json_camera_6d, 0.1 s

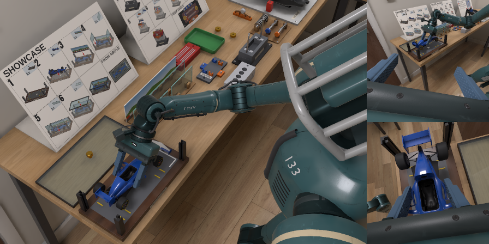R -157 153 1220, -34 90 27, -83 -42 37, 62. L 0 367 776, -26 -54 80, 94 5 34, 110. Base. Camera 1109, -1 -65 -76
{"right": {"position": [-0.157, 0.153, 1.220], "rotation": [-0.447, 0.093, -0.889, -0.828, -0.420, 0.372], "gripper": 0.062}, "left": {"position": [0.000, 0.367, 0.776], "rotation": [0.223, -0.842, -0.492, 0.940, 0.051, 0.338], "gripper": 0.110}, "base": [0.000, 0.000, 0.000]}

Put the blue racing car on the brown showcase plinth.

{"right": {"position": [-0.156, 0.172, 1.241], "rotation": [-0.447, 0.093, -0.889, -0.827, -0.421, 0.372], "gripper": 0.052}, "left": {"position": [0.000, 0.368, 0.776], "rotation": [0.222, -0.842, -0.492, 0.940, 0.051, 0.338], "gripper": 0.110}, "base": [0.000, 0.000, 0.000]}
